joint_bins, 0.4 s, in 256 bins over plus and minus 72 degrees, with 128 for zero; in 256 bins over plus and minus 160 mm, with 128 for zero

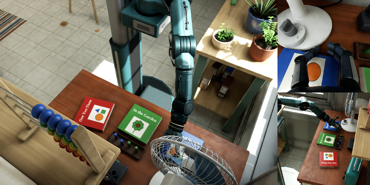R joints 4 54 99 42 54 -23 47, 438 -530 32, 12 -81 -57, -97 -21 8, 17, tips 0 -16 122, 10 15 123, -10 15 123. Torso joints 813. Camera 511 -812 927, -31 47 -83, 85 52 -3

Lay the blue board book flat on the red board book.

127 126 131 127 129 125 130 41 128 128 128 128 128 128 128 128 128 128
